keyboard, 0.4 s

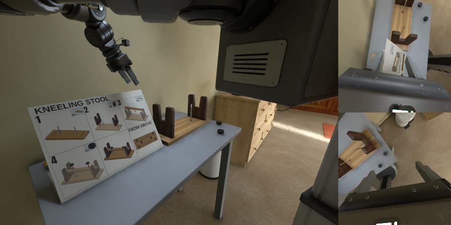R 396 -9 982, 0 100 0, 90 0 43, 110. L -165 79 673, 39 84 38, 69 1 -73, 61. Base. Camera 393, 0 32 95, 100 0 0

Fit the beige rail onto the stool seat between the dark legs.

L> a94 f10 s18 k7 j9
